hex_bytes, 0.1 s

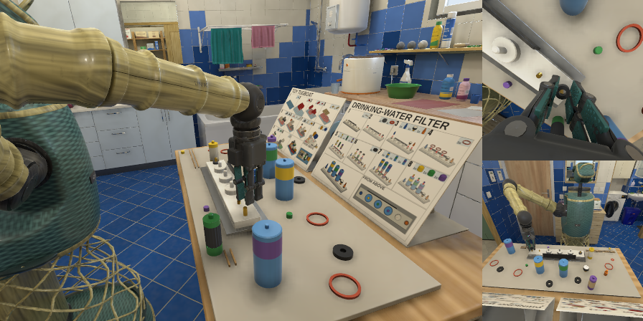R 4 330 598, 0 100 0, 64 0 -77, 23. Base. Camera 431, -2 37 93, 100 5 0

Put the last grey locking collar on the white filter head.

7F680E805800800800D32800800800
